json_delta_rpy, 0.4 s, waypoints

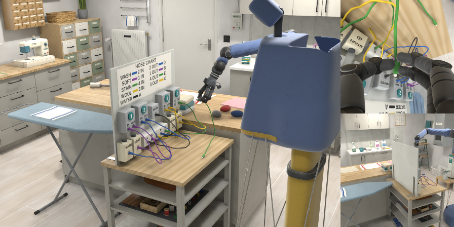R 680 -412 312, 33 40 -86, -75 66 2, 4, tips 0 -16 159, 15 7 161, -15 13 160. Base. Camera -577 1976 1134, 50 -80 -32, -85 -52 -2

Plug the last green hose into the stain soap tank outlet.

{"arm": {"position": {"x": 55.5, "y": -58.1, "z": -1.3}, "rotation": {"roll": -4.2, "pitch": 5.2, "yaw": -9.8}, "grip": 0.00, "thumb": {"thumb_x": 0.0, "thumb_y": 8.9, "thumb_z": -4.9}, "index": {"index_x": 0.0, "index_y": -8.0, "index_z": -5.0}, "middle": {"middle_x": 0.0, "middle_y": -8.1, "middle_z": -3.9}}, "base": {"forward": -0.2, "left": -0.5, "turn_left": 0.0}}
